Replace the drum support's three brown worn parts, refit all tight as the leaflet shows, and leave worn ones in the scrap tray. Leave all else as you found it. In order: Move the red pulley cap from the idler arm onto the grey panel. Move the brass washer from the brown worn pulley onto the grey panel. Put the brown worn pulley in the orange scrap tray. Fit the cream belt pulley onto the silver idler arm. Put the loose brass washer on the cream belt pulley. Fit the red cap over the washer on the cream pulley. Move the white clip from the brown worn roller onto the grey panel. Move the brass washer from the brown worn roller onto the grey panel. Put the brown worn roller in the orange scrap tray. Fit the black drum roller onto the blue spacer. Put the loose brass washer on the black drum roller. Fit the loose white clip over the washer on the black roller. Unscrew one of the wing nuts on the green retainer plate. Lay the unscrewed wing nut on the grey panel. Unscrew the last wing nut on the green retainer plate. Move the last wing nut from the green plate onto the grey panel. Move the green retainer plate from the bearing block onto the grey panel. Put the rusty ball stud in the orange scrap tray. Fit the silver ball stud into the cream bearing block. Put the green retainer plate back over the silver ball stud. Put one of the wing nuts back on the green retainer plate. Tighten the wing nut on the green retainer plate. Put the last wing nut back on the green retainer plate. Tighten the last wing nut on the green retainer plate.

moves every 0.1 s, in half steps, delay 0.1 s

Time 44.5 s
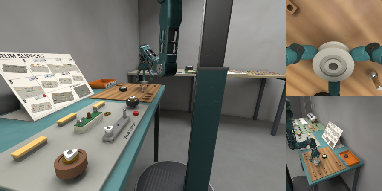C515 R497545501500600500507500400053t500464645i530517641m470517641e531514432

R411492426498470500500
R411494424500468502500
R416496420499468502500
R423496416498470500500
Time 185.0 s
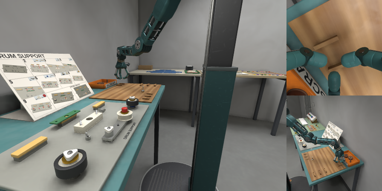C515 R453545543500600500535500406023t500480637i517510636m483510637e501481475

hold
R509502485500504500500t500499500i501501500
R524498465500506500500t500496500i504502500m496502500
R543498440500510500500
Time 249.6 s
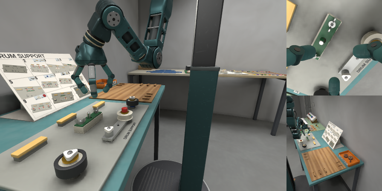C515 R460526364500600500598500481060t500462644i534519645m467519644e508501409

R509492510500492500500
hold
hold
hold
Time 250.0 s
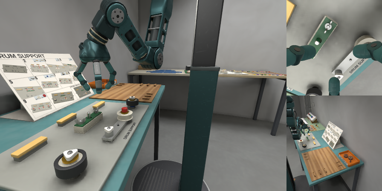C515 R461525365500600500599500485060t500462644i534519645m467519644e509501410

hold
hold
hold
hold
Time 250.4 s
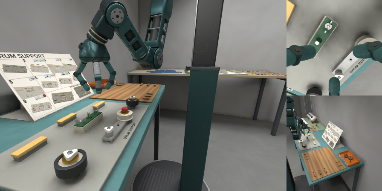C515 R461525365500600500599500484060t500462644i534519645m467519644e509501410

hold
hold
hold
hold
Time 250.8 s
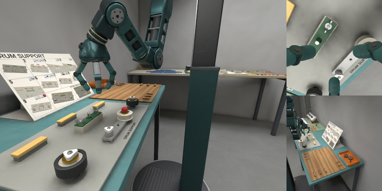C515 R461525365500600500599500484060t500462644i534519645m467519644e509501410

done
